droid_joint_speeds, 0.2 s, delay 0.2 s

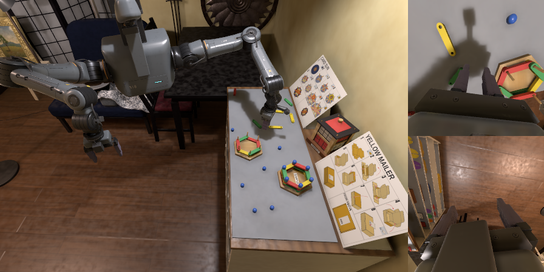R joints 132 38 -122 110 -75 29 156, 463 -223 278, 0 0 -100, 0 -100 0, 94. L joints -18 102 -5 94 -65 10 -40, 356 605 86, 0 0 -100, 67 -74 0, 32. Torso joints 524. Base. Camera 1121 44 1011, -65 16 -75, 28 96 -4

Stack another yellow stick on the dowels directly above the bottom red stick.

[0.00, 0.00, 0.00, 0.00, 0.00, 0.00, 0.00, 0.00, -0.06, -0.13, -0.02, -0.43, 0.01, 0.05, 0.25, 0.66, 0.000, 0.000, 0.000, 0.00]
